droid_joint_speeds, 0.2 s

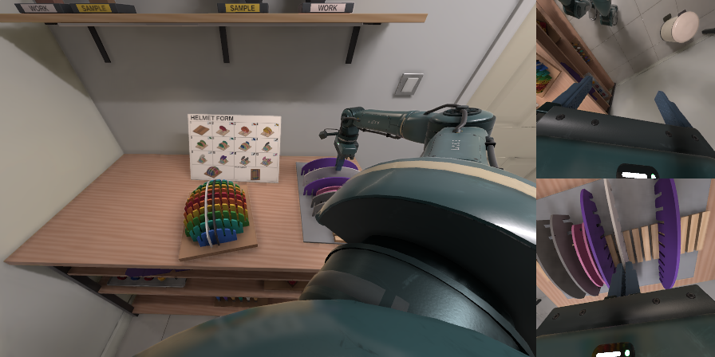R joints 61 91 -78 65 -83 74 -68, 314 -687 132, -1 -1 -100, 67 -74 0, 3. L joints 169 73 -126 119 -51 115 -131, 271 330 458, 1 0 -100, 0 100 0, 110. Torso joints 468. Base. Head -45 41. Camera 89 -60 585, 54 -54 -65, -71 -71 0

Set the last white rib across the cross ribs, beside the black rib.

[0.19, 0.06, 0.28, 0.19, -0.18, 0.41, 0.17, 1.00, 0.00, 0.00, 0.00, 0.00, 0.00, 0.00, 0.00, 0.00, 0.000, 0.000, 0.000, 0.00, 0.00, 0.00]
